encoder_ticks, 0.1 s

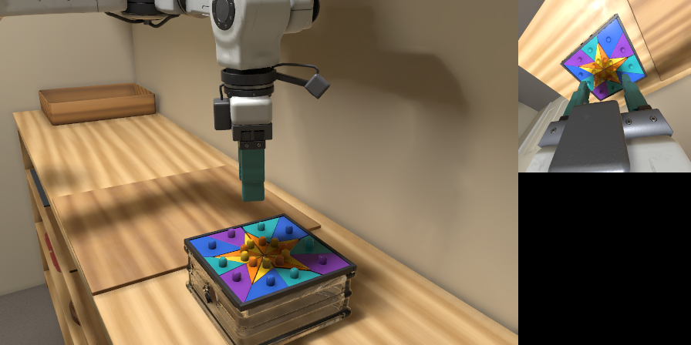R joints -16 92 93 99 -90 -85 123, 716 -266 202, 3 -1 -100, 44 90 0, 62. Torso joints 436. Base. Camera 423 -757 440, 49 79 -37, 85 -52 2
1866,3092,3110,3176,1027,1076,3450,62,436,0,0,2048

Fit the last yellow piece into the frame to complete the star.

1868,3090,3108,3159,1009,1063,3464,94,437,0,0,2048
